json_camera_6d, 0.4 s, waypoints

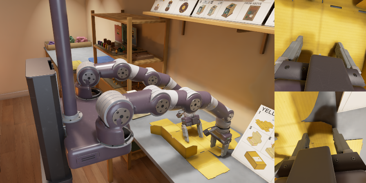R 423 301 1143, 3 88 47, 46 41 -79, 64. L 324 262 1247, 18 98 -3, -91 16 -39, 89. Base. Camera 756, 2 -92 -40
{"right": {"position": [0.423, 0.301, 1.143], "rotation": [0.889, -0.241, 0.388, 0.456, 0.405, -0.792], "gripper": 0.064}, "left": {"position": [0.324, 0.262, 1.247], "rotation": [0.378, -0.097, -0.921, -0.908, 0.157, -0.389], "gripper": 0.089}, "base": [0.000, 0.000, 0.000]}

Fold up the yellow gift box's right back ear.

{"right": {"position": [0.417, 0.273, 1.147], "rotation": [0.892, -0.237, 0.386, 0.452, 0.425, -0.785], "gripper": 0.059}, "left": {"position": [0.323, 0.274, 1.248], "rotation": [0.377, -0.106, -0.920, -0.907, 0.160, -0.390], "gripper": 0.089}, "base": [0.000, 0.000, 0.000]}
